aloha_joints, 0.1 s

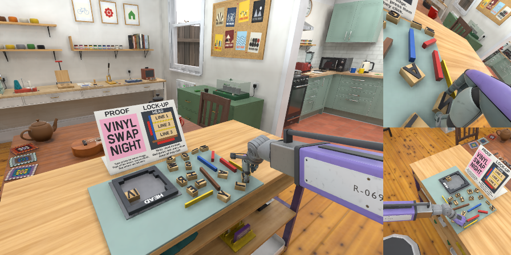R joints 9 74 81 -22 -41 36, 684 -135 32, 0 0 -100, 84 -55 0, 20, tips 15 21 122, 15 75 123, 7 36 86, -9 31 78, -18 33 70. Torso joints 708. Base. Camera 144 388 550, 83 -40 -38, -43 -90 1
[0.162, 1.291, 0.081, -0.376, -0.722, 0.627, 0.22, 0.015, 0.021, 0.122, 0.015, 0.075, 0.123, 0.007, 0.036, 0.086, -0.009, 0.031, 0.078, -0.018, 0.033, 0.070, 0.708, 0.000, 0.000, 0.000]

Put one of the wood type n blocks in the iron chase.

[0.163, 1.289, 0.081, -0.376, -0.721, 0.627, 0.05, 0.015, 0.022, 0.122, 0.015, 0.069, 0.123, 0.007, 0.036, 0.086, -0.009, 0.031, 0.078, -0.018, 0.033, 0.070, 0.708, 0.000, 0.000, 0.000]
